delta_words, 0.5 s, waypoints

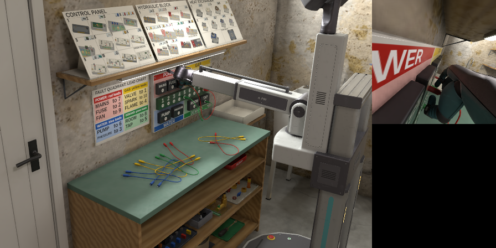R 3 712 2439, -14 86 50, 57 -34 75, 7, tips 17 29 104, 18 67 105, 7 34 78, -8 30 71, -18 30 63. Base. Camera 1027, 1 37 93, 100 -2 0

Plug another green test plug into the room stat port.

R right 20 up 12 near 24 tipaway 0 open 13t499492501i499508500m500502508r500502505l500502504 B500500500
